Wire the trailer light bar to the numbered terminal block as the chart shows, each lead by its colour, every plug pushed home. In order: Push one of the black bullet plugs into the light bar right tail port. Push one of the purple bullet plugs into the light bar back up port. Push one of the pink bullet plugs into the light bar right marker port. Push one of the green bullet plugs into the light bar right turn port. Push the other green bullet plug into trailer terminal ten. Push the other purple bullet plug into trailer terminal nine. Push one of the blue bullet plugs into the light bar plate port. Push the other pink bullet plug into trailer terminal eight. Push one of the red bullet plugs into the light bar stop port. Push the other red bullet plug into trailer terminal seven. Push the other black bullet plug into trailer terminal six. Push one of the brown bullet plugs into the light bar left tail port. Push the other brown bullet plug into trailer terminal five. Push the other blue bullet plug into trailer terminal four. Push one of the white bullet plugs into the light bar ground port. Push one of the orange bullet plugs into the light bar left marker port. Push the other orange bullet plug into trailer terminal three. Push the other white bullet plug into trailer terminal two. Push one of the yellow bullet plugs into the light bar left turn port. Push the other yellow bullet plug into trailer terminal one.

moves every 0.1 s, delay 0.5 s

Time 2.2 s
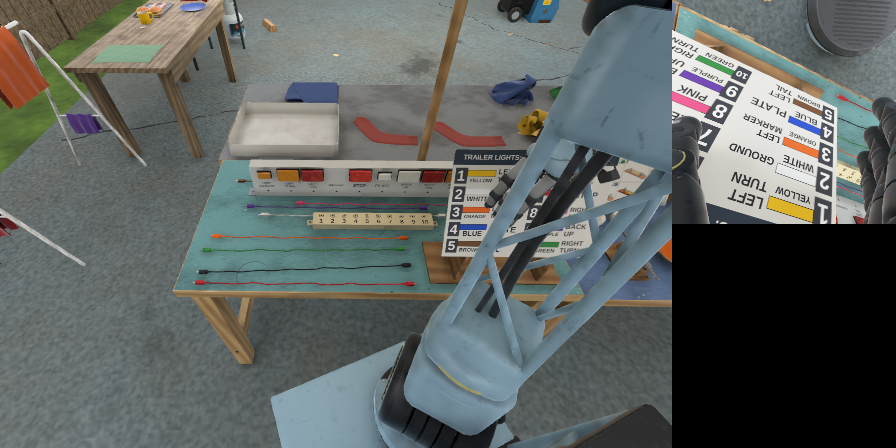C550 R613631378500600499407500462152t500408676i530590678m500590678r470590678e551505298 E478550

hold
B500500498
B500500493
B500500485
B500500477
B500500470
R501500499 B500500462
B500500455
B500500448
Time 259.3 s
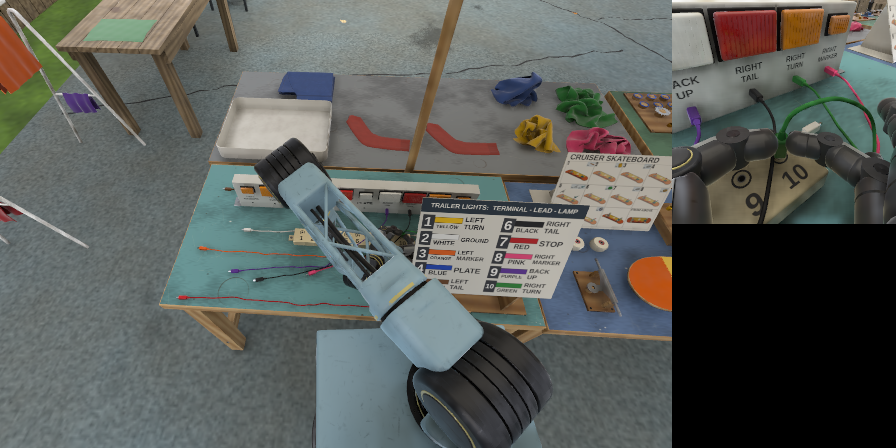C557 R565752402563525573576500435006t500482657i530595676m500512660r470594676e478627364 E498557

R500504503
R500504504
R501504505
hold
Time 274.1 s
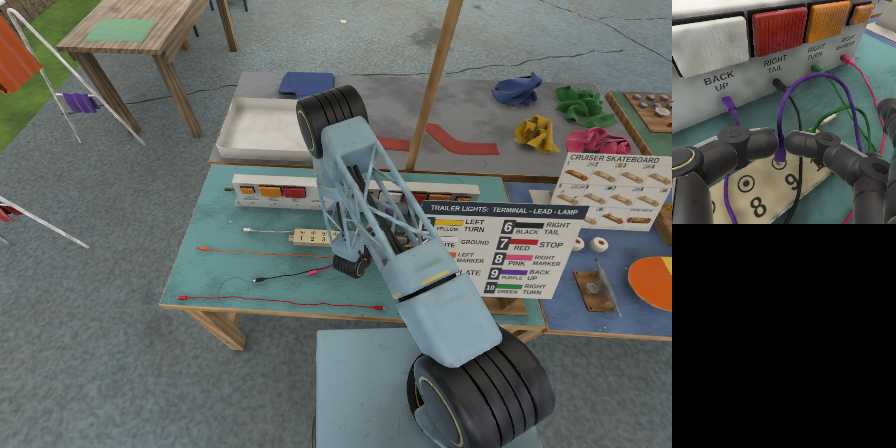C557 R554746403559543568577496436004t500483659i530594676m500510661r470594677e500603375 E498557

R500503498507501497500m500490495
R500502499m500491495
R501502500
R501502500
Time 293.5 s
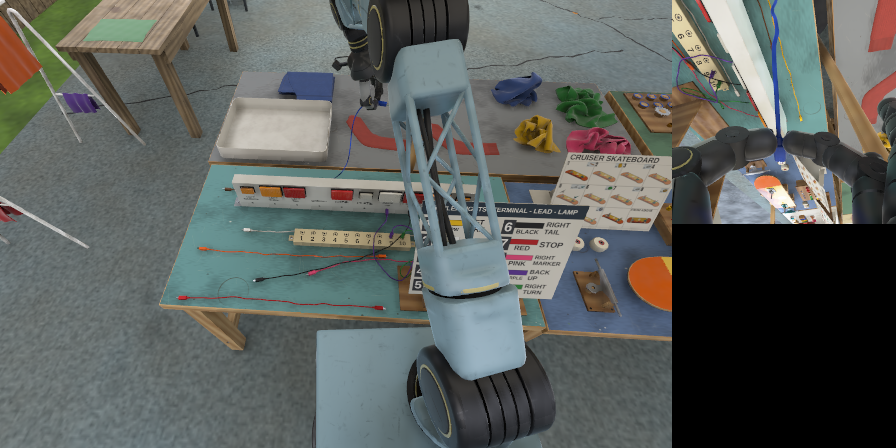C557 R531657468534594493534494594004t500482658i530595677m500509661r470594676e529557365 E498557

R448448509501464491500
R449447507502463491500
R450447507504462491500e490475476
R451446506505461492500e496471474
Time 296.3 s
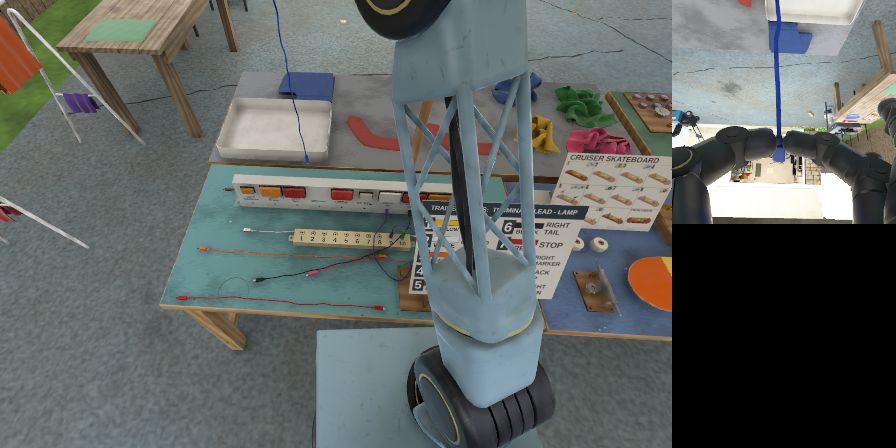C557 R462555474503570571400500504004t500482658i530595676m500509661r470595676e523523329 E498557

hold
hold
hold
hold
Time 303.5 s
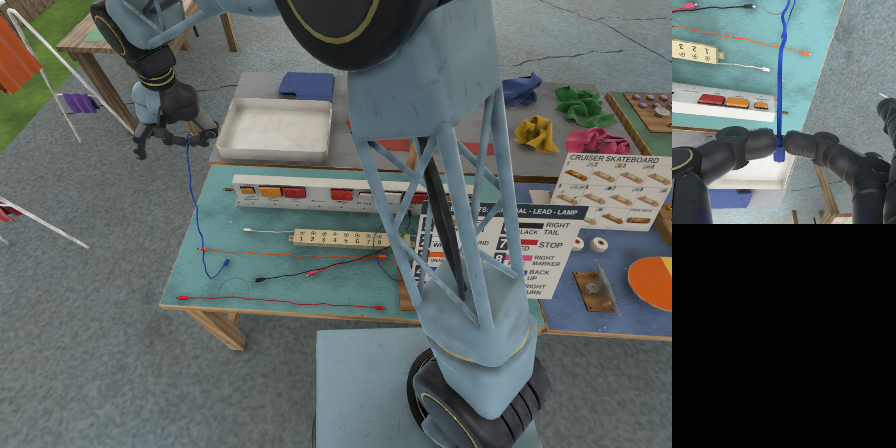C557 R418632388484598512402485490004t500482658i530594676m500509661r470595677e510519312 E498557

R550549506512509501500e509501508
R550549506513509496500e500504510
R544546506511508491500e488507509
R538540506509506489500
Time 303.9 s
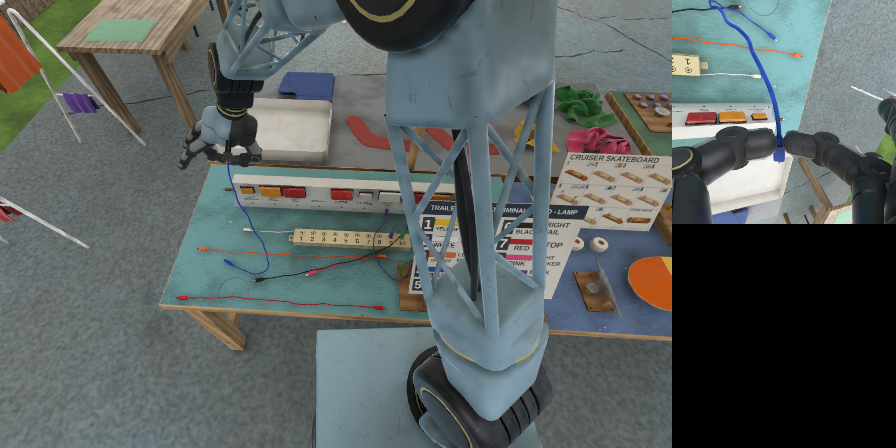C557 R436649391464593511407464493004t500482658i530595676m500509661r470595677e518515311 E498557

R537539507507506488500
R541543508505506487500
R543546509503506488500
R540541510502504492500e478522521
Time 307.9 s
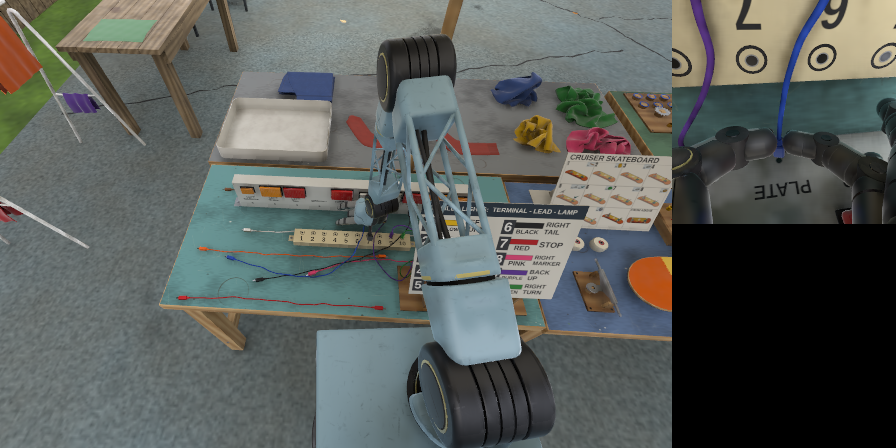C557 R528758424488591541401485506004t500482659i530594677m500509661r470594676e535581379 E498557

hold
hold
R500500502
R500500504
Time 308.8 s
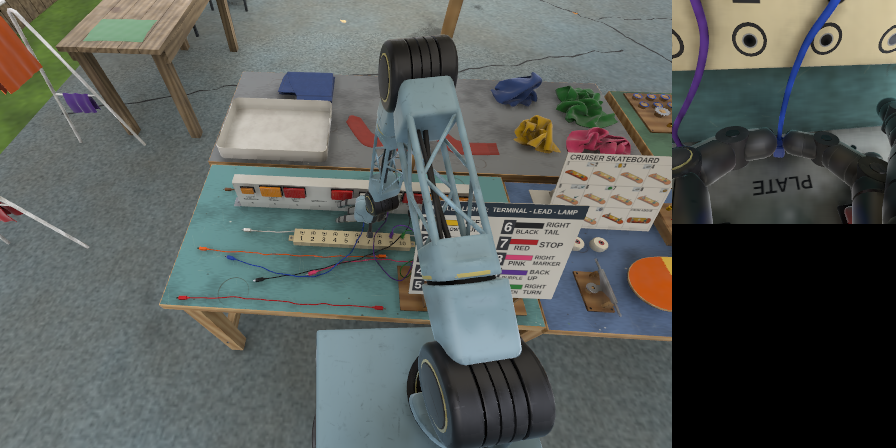C557 R528758426488590541401485505004t500482658i530594677m500509661r470594676e536581379 E498557

R500502508501496500500t500510494m500484490
R500504507501493500500
R500504507502491500500
R500503507502492500500
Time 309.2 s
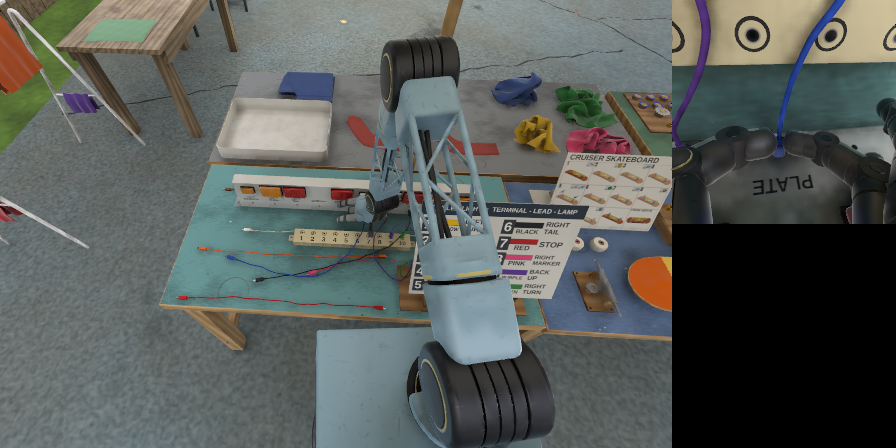C557 R528758427488590541401485504004t500482658i530594676m500509661r470595676e537581379 E498557

R500502507501495500500
R499501507
R498500508
R498500508
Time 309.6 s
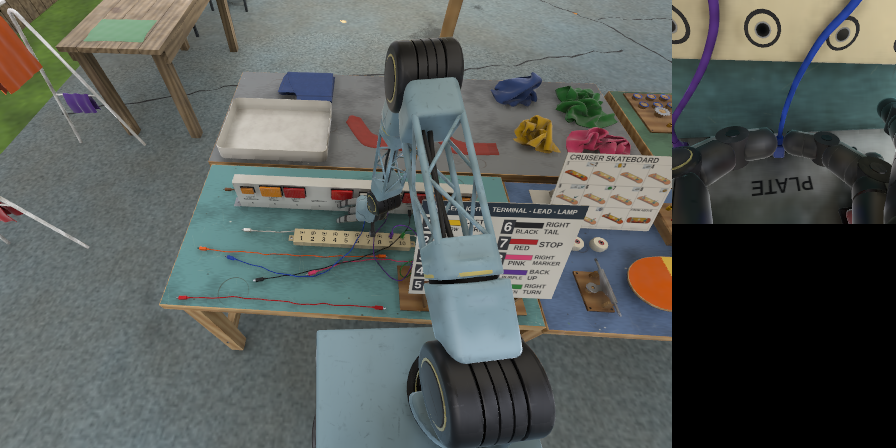C557 R529759428485590541401485498004t500482658i530594676m500509661r470595676e540582380 E498557

hold
hold
hold
R499500500500496500500t500508496m500487493
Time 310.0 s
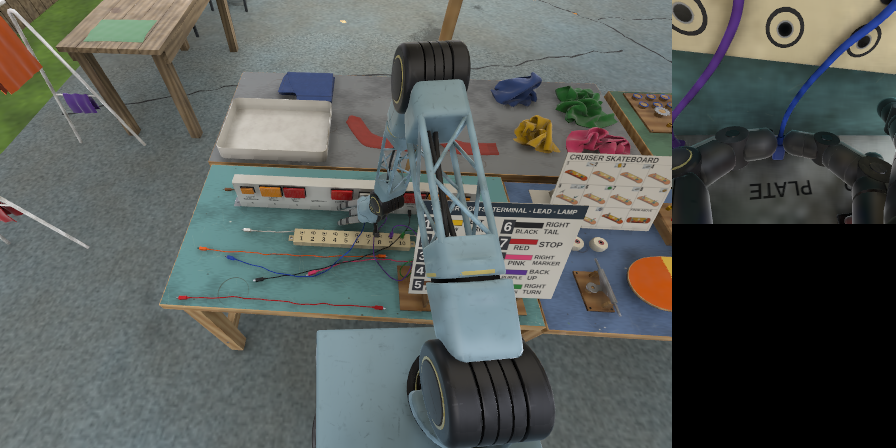C557 R529759429483590541402485490004t500482658i530594676m500509661r470595676e542583381 E498557

R499500501500493500500t500503499m500495498
Rt500499500m500501500
hold
hold
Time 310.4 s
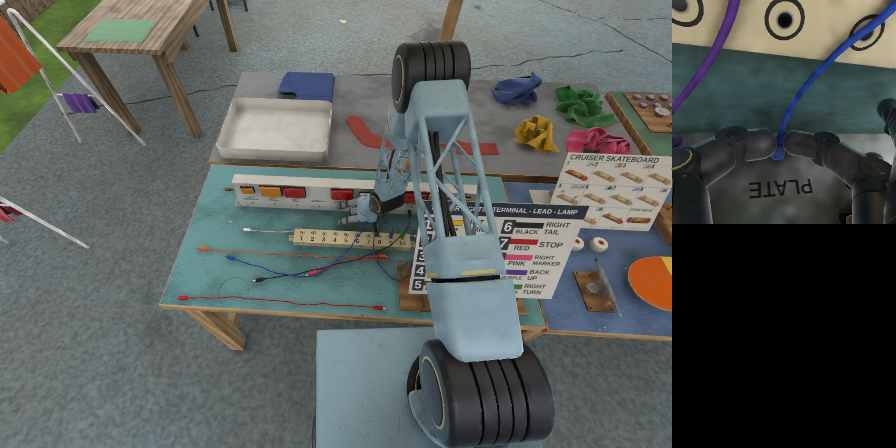C557 R529759429483590541402485490004t500482658i530594676m500509661r470595676e543583381 E498557

Rt500498500m500501500
Rt500496500i500502499m500504500r500502499
Rt500492500i500511495m500510500r500511494
Rt500492500i500517491m500514499r500520489
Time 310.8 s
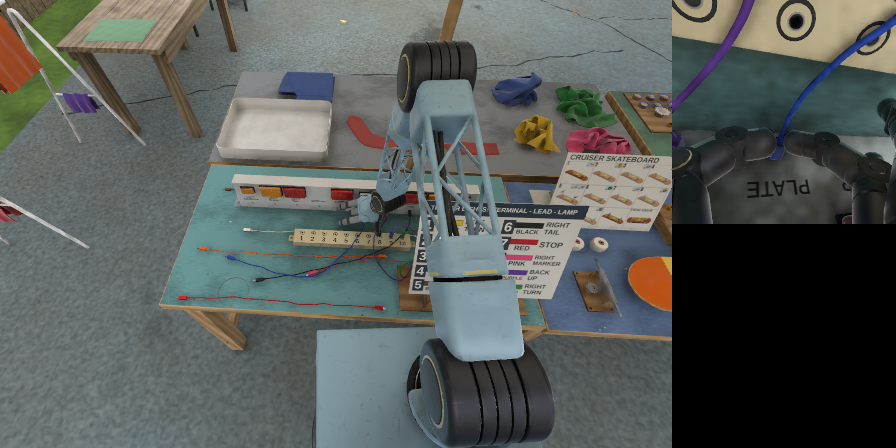C557 R529759429480589540402485485005t500481658i530594676m500510661r470595676e545583381 E498557

Rt500496500i500520488m500510499r500520488
Rt500499500i500518488m500504500r500517488
R501495497t500502500i500512491m500499500r500511491
R503484492t500503500i500508493r500508494
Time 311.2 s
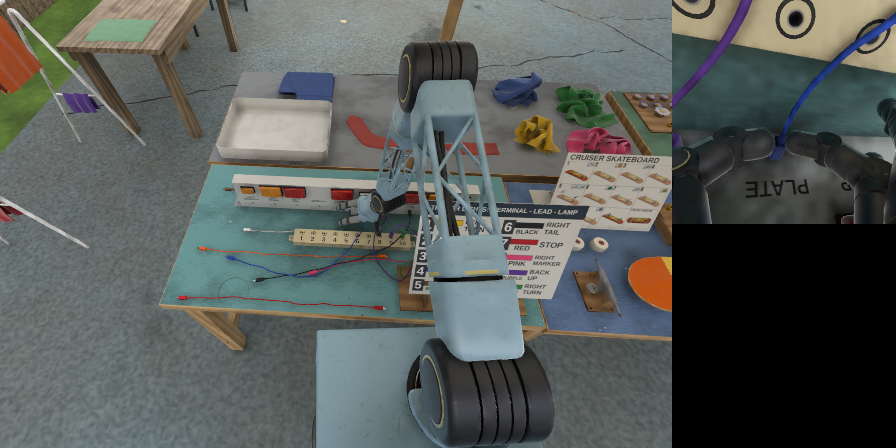C557 R529759429480589540402485484009t500479658i530594676m500512661r470595676e545583381 E498557

R502470487i500505496
R495457483r500502498
R478459481
R456475479r500501499
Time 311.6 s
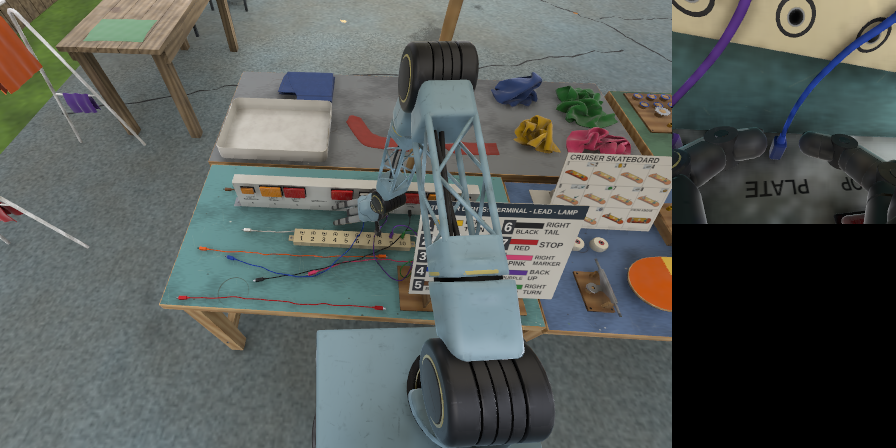C557 R529759429480589540402485484027t500473658i530616664m500524660r470616664e546584381 E498557

R439492476r500503497
R432500475r500503497
R432501475r500504496
R433501475e438501480
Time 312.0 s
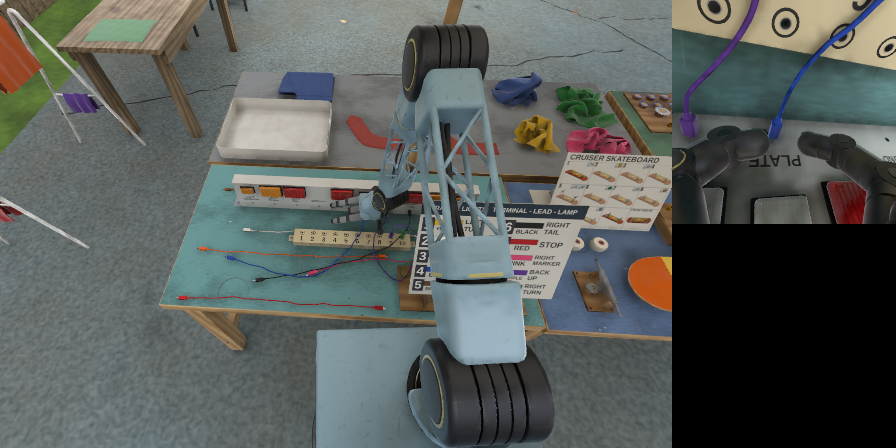C557 R529749425480589540402485484023t500476658i530625657m500522660r470624657e545573376 E498557

R433502476500498500500r500505496e443502478
R434502476500494499500e449502478
R434502476499486499500e457502479
R435501476499477498500e471501485
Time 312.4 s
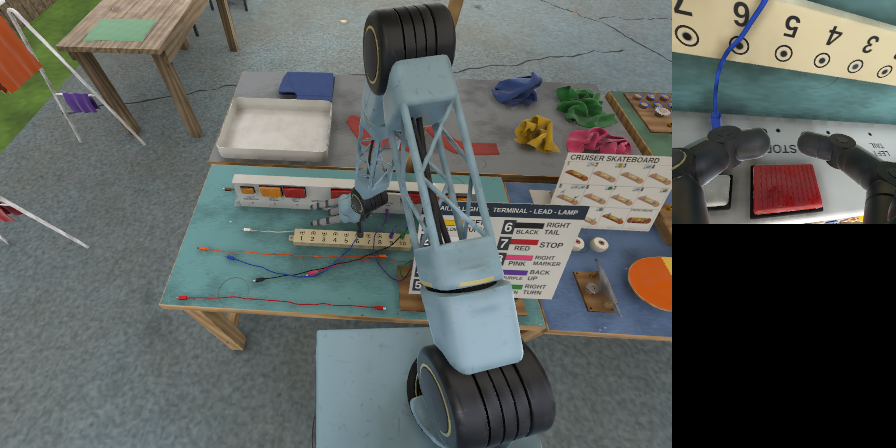C557 R508742416480589540402485484023t500476658i530625657m500522660r470621660e525566369 E498557

R436501477499470497500e484502492
R436500478499465496500e495503499
R435500478499462496500e502506505
R435501478500460496500e508510511
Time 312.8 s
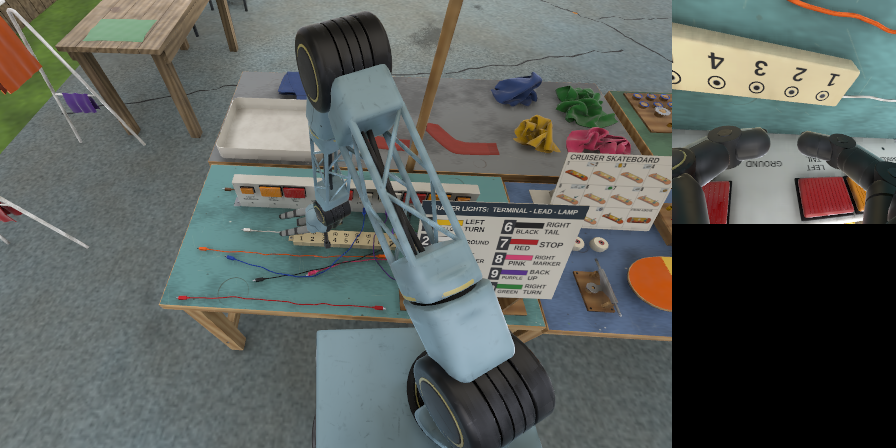C557 R482743406479590539403485481023t500476658i530625657m500522660r470623658e502567361 E498557

R435501478500460496500e511515515
R435501478500463497500
R438500480500468497500
R443500481501475498500
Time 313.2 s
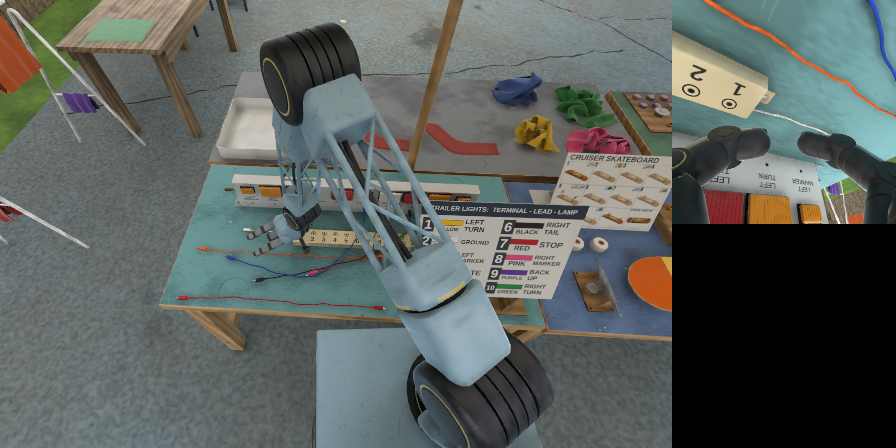C557 R455744396470591528416489447023t500476658i530625657m500522660r470625657e492568357 E498557

R457500486501483499500
R477500491
R494499498499498501500
hold
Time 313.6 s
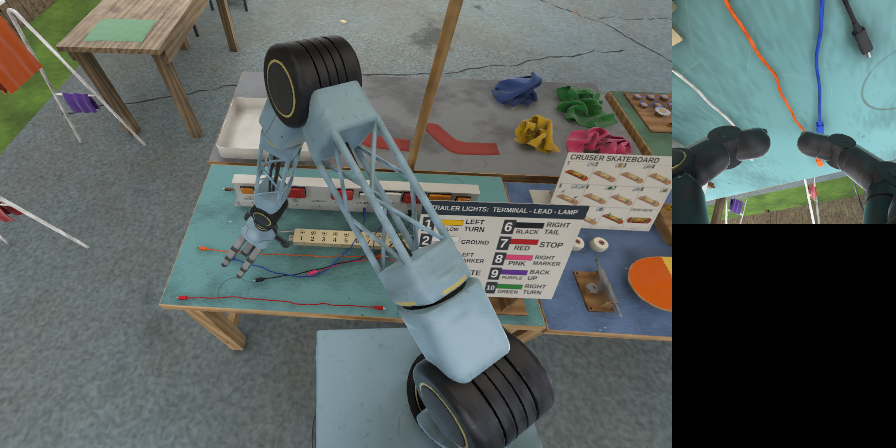C557 R429744387466593511455494411023t500476658i530625657m500522660r470625657e494573360 E498557

hold
R500517501
R500534502500499501500
R500546503
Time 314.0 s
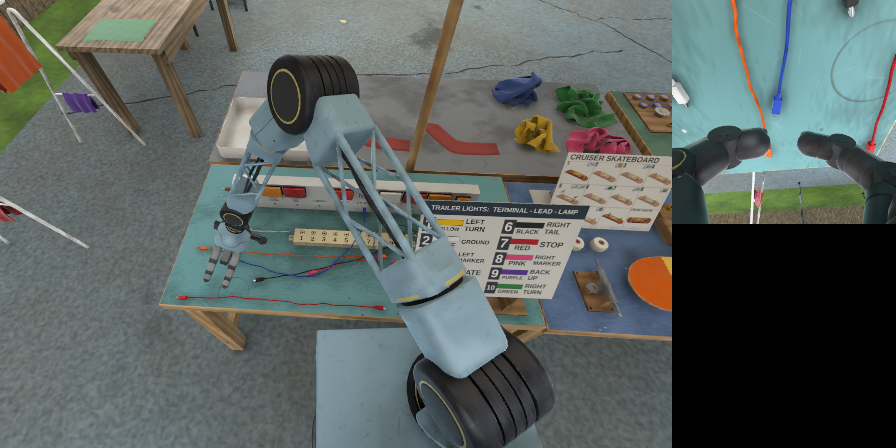C557 R412745380467594503480496402023t500476658i530625657m500522660r470625657e493580363 E498557

R499543503501499501500
R496532501501499500500
R493520501
R494509502
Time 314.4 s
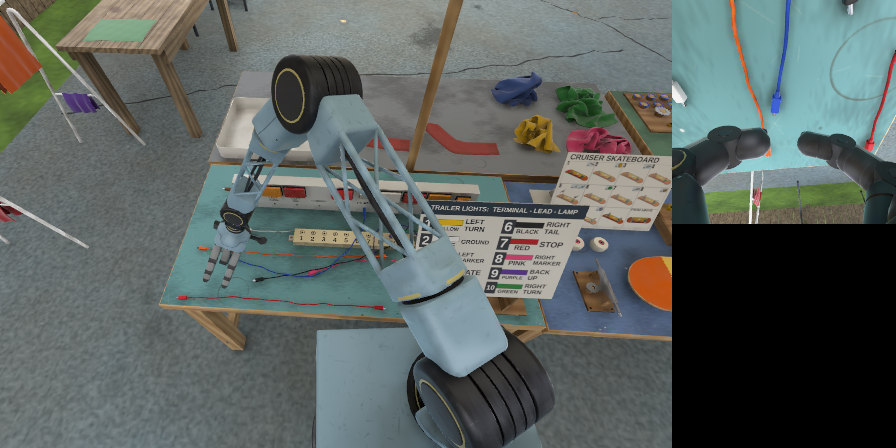C557 R411746381466594502480495402023t500476658i530625657m500522660r470625657e494582365 E498557

hold
hold
hold
R500501500t500499501i500502498
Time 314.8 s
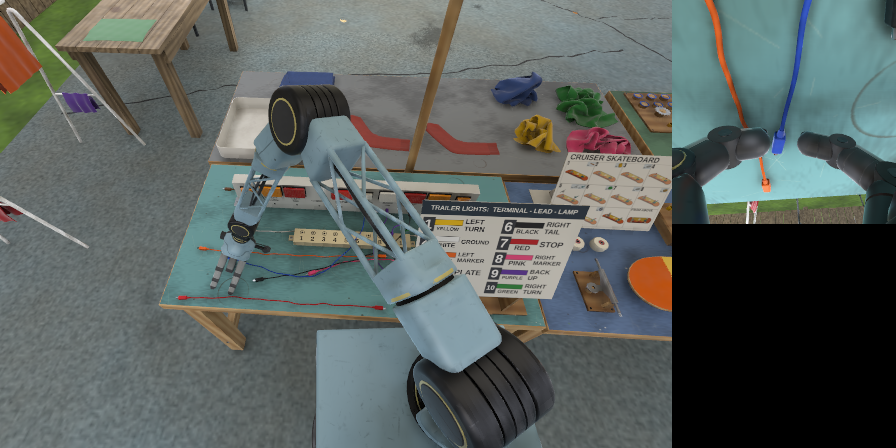C557 R411763381465594502482495402023t500476658i530625657m500522660r470625657e490596367 E498557

R499502500
Ri500499500
Ri500500499
Ri500498502
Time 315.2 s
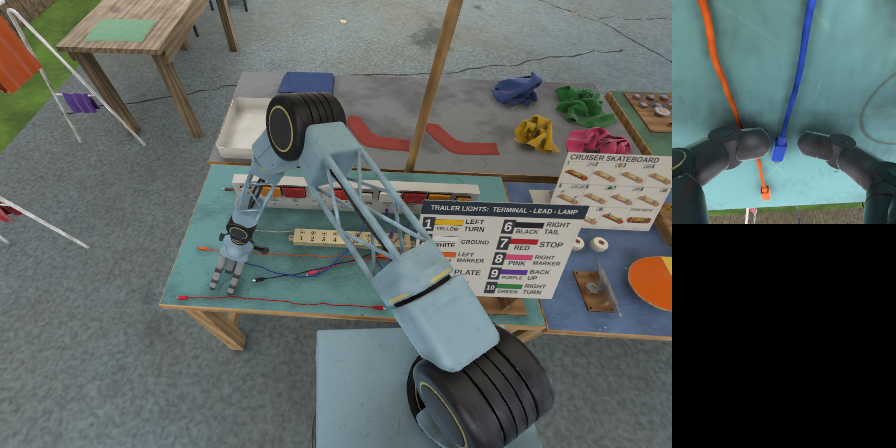C557 R409765382465594502482495402022t500476657i530625657m500522660r470625657e488599367 E498557

R499503500i500497502
Rt500502501i500502498m500497500
Rt500504501i500501499m500495500
Rm500495500
Rt500503501m500495500
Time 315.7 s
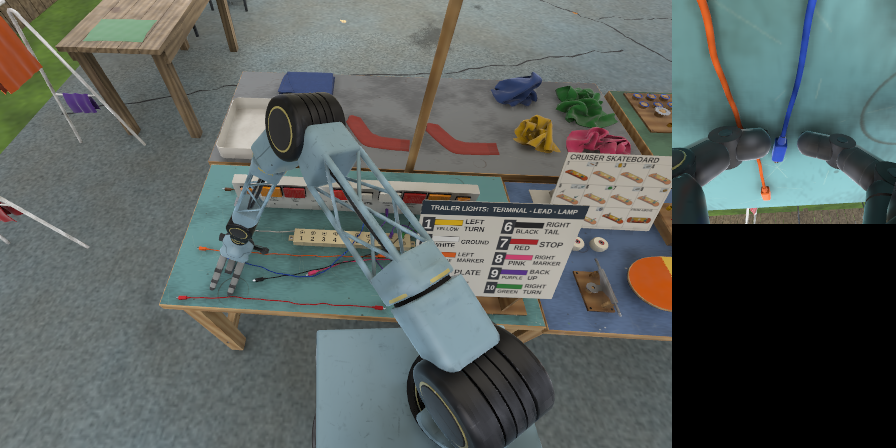C557 R409765382465594502482495402022t500476657i530624658m500522660r470625657e488599367 E498557

Rt500503501m500495500
Rm500495500
Rt500503501m500495500
Rt500504501m500495500
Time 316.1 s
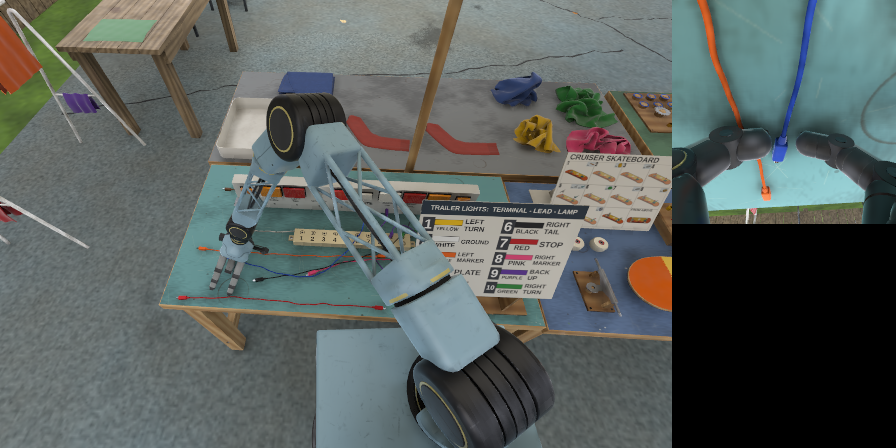C557 R409765382465594502482495402019t500478657i530625657m500520660r470625657e488599367 E498557

Rm500495500
Rt500504500m500494499
Rt500502499i500498502m500494497r500498501
R499504498t500506497i500494505m500488493r500495505
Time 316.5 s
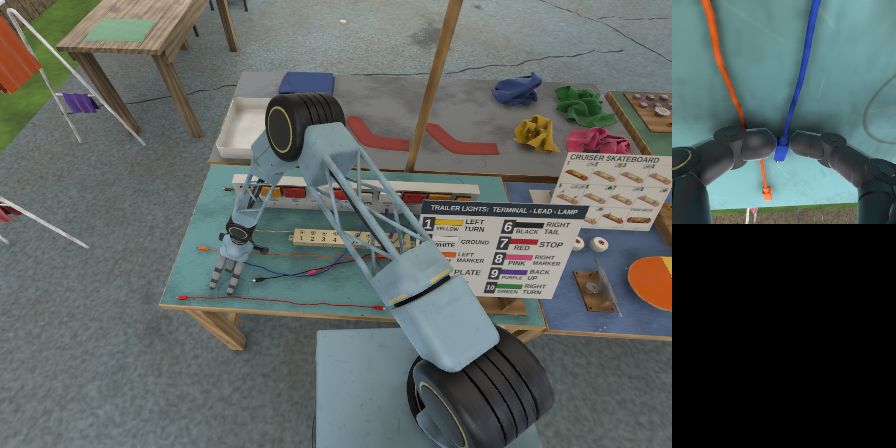C557 R409765382465594502482496402010t500481657i530625656m500514660r470625657e488599367 E498557

Rt500510494i500493506m500483489r500493506
Rt500510495i500492506r500492506
Ri500493506r500492506
Ri500492506r500492506
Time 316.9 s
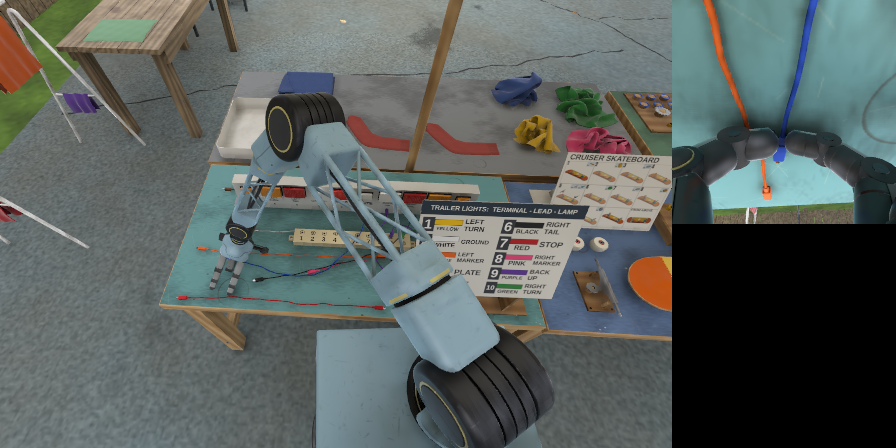C557 R408765382465594502482496402004t500483658i530625657m500511661r470625657e488599367 E498557

Rr500492505
Ri500492506r500492505
Rr500492505
R500499500500500500500i500492506r500492505
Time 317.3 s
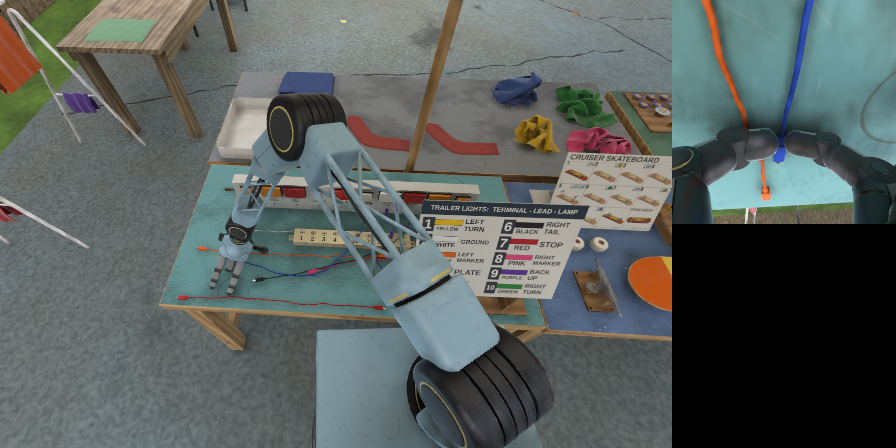C557 R408765382465594502482495402004t500483658i530623659m500510661r470618663e488599368 E498557

R501488500501500501500r500492505
R504475500502499501500
R511456495502497500500t500509495i500492505m500485491r500496502
R521443490500496499500t500506497i500492505m500489494
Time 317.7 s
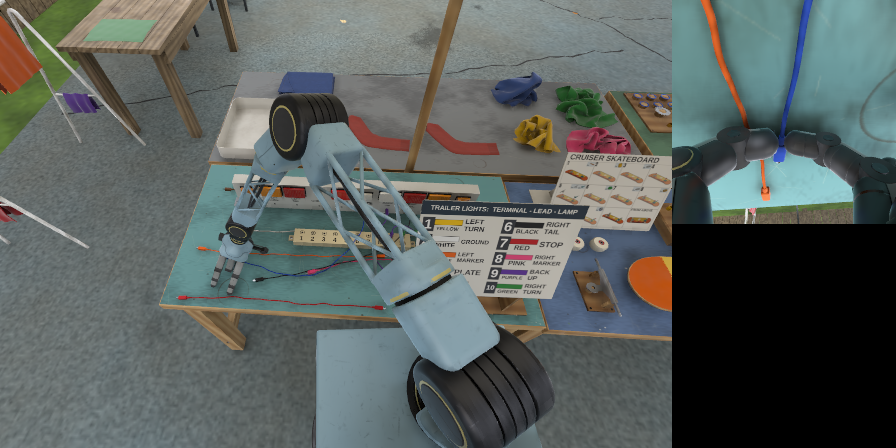C557 R408765382465594501482494402004t500483658i530621660m500510661r470608669e489600368 E498557

R529435488500495497500t500507496i500492505m500488493r500499500
R533434487499494496500t500508496i500492505m500487493r500499500
R532433486499492496500t500509495i500492505m500486491r500499500
R534433488499492496500t500510494i500492504m500484490r500498501
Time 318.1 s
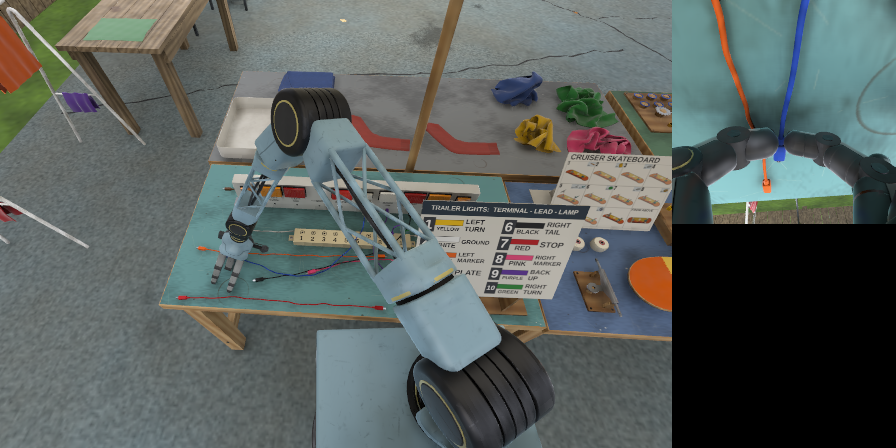C557 R409760382465594501482495402004t500483658i530614665m500510661r470599675e491595367 E498557

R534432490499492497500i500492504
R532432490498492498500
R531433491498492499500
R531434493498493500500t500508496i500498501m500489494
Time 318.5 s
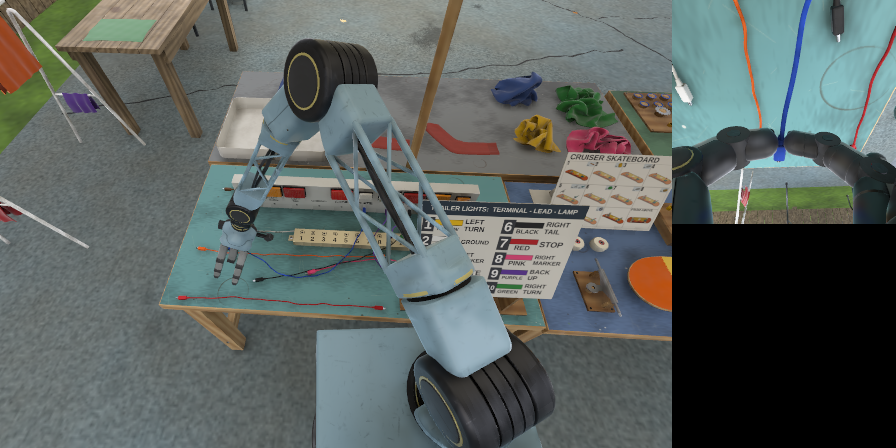C557 R419736377467594500489496401004t500483658i530605671m500510661r470597676e502573365 E498557

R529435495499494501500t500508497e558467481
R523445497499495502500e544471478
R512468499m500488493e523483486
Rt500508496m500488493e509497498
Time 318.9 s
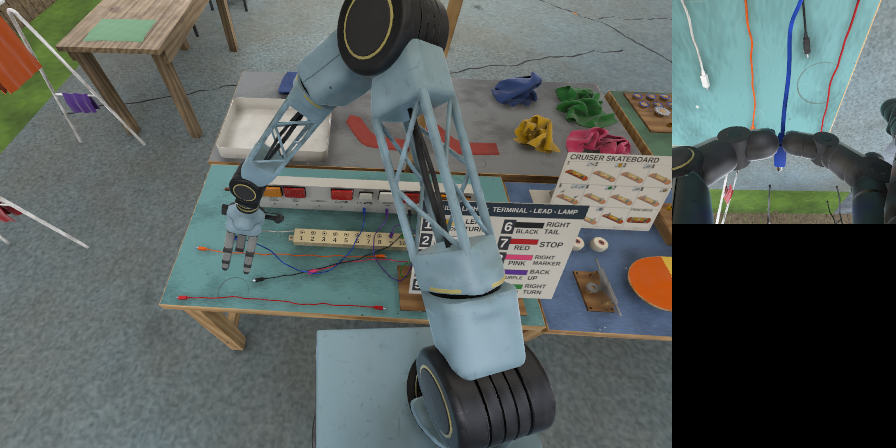C557 R432710373471596497499496400000t500486656i530596675m500504657r470595676e524554362 E498557

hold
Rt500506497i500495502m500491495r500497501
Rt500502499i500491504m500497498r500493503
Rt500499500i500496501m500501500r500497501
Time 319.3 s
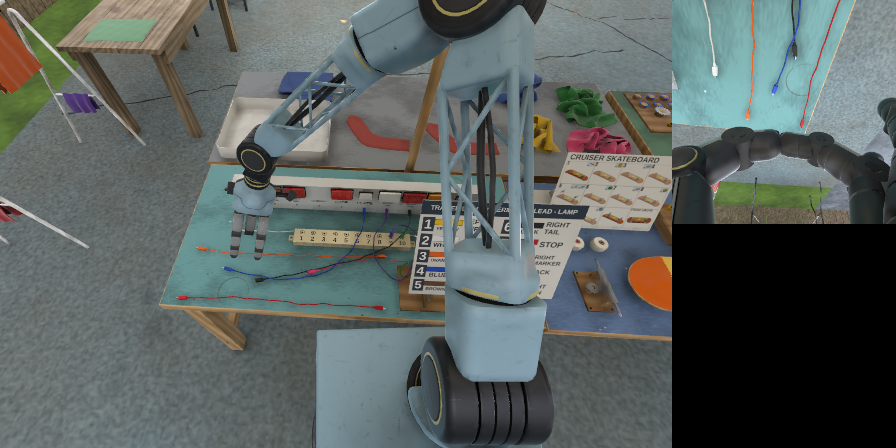C557 R443684371470595495507497400000t500487656i530595676m500504658r470595677e545539353 E498557

Rt500499500i500508497m500501500r500506497
R499503500t500499500i500513494m500501500r500511495
R494512500500502500500t500496500i500516492m500505501r500516492
R487525500500504501500t500492501i500522486m500512501r500520488
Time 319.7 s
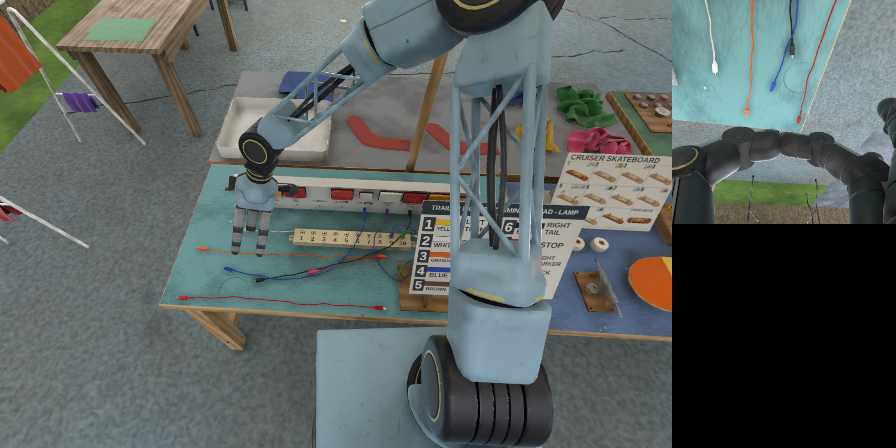C557 R444682370470595493508496400000t500487657i530594677m500504658r470594677e548539352 E498557

R479540499500506501500t500490500i500523485m500516501r500521486
R475550499500509502500i500518487r500516489
R472556499501511502500t500495500r500510491e447528513
R470559499501511502500t500498500m500502500e446533513
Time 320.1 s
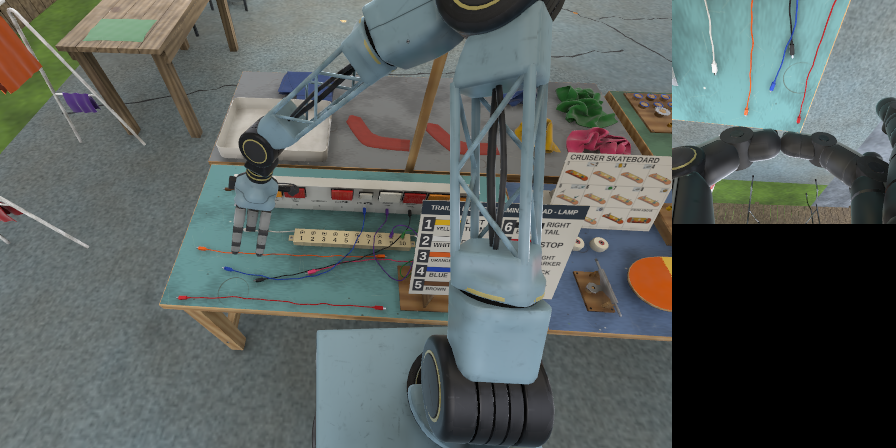C557 R444682371470595493508495400000t500485657i530596676m500507659r470596676e548539353 E498557

R469560499500508502500r500504496
R469560499501505501500
R469560499t500501501m500499500r500505496
R469559499r500505496
